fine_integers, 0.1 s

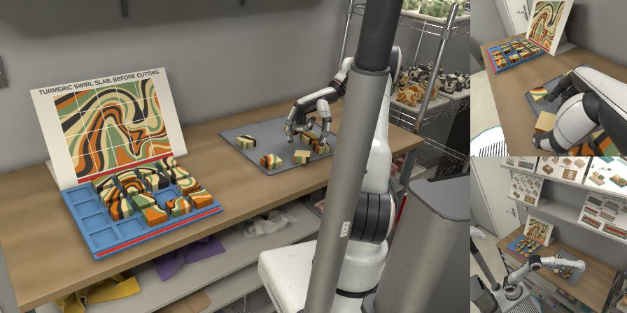R 531 -113 85, -55 30 -77, 55 83 -7, 52, tips 21 16 177, 22 116 178, 9 62 106, -14 57 94, -30 55 84. Base. Camera -507 507 724, 80 -29 -52, -32 -95 4
53072,-11296,8536,-7468,-23488,-1682,5159,2146,1611,17680,2180,11636,17785,890,6163,10553,-1372,5714,9401,-2991,5548,8441,0,0,0

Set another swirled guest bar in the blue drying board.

52945,-11270,6685,-7583,-23386,-1593,5181,2142,1595,17678,2182,11654,17786,885,6147,10544,-1381,5713,9415,-2952,5552,8443,-6,7,0
